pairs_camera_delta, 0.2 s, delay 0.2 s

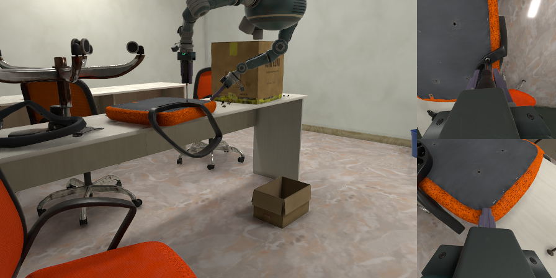R 21 -221 1812, -70 70 17, -2 -25 97, 0. L -105 -281 1597, 0 97 25, 85 13 -51, 30. Camera 1075, -1 -97 -25

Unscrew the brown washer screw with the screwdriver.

R: position x=+0 y=+10 z=+2 rotation rx=+0.1 ry=+0.3 rz=-0.9 | L: position x=+31 y=+6 z=-5 rotation rx=+2.5 ry=-3.8 rz=+16.5 grip=-30
